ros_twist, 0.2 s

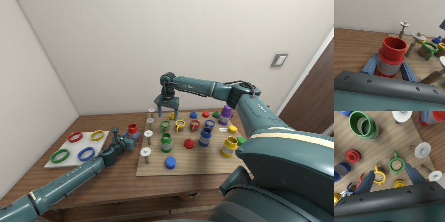R 515 -343 958, 1 1 -100, 84 55 1, 82. L 593 -157 865, 63 -71 -30, -75 -66 -1, 56. Base. Head -35 34. Camera 102 -51 1334, 68 -47 -56, -57 -82 0

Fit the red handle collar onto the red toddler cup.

right_twist: {linear: {x: -0.089, y: -0.201, z: -0.035}, angular: {x: 0.00, y: 0.00, z: 0.00}}
right_gripper: {position: 0.082}
left_twist: {linear: {x: 0.000, y: 0.000, z: 0.000}, angular: {x: 0.00, y: 0.00, z: 0.00}}
left_gripper: {position: 0.047}
cmd_vel: {linear: {x: 0.000, y: 0.000}, angular: {z: 0.00}}
head: {pan: 0.00, tilt: 0.00}
